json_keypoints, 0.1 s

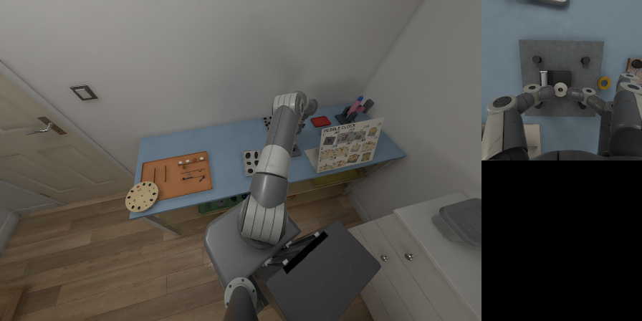R 435 -554 80, 9 22 -97, 92 -39 0, 18, tips 0 -23 158, 30 109 169, 0 18 160, -30 114 166. Base. Head -34 57. Camera -1 117 939, 46 -31 -83, -56 -83 0
{"arm": {"points": [424.3, -580.8, 197.0, 417.8, -546.6, 80.6, 452.7, -561.4, 80.4], "thumb": [0.0, -23.4, 158.4], "index": [30.3, 109.2, 169.5], "middle": [0.0, 17.7, 159.8], "ring": [-30.3, 114.2, 165.9]}, "base": [0.0, 0.0, 0.000], "head": [-0.592, 0.988]}

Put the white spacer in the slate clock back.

{"arm": {"points": [423.9, -581.7, 187.5, 424.7, -549.6, 71.3, 446.0, -558.6, 71.3], "thumb": [0.0, -20.9, 156.8], "index": [30.3, 113.2, 166.4], "middle": [0.0, 13.9, 157.9], "ring": [-30.3, 114.4, 166.1]}, "head": [-0.590, 0.987]}
